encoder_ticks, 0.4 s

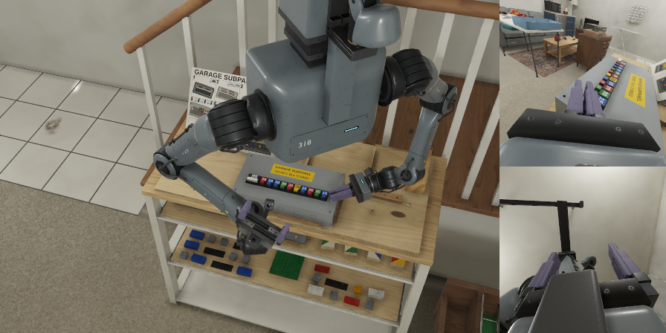R joints -43 23 -21 130 44 72 143, 240 -246 580, 38 0 92, 73 61 -30, 94. L joints -29 46 -49 77 -51 38 136, -96 153 121, -19 -96 -21, -98 19 0, 8. Torso joints 715. Base. Camera 1008 -571 1625, -65 24 -72, 38 92 -3
1558,2306,1812,3532,2551,2873,3673,94,1716,2570,1490,2928,1464,2483,3593,8,715,0,0,2048

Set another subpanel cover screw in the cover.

1557,2306,1811,3532,2551,2873,3673,94,1745,2548,1492,2922,1454,2465,3613,5,715,0,0,2048
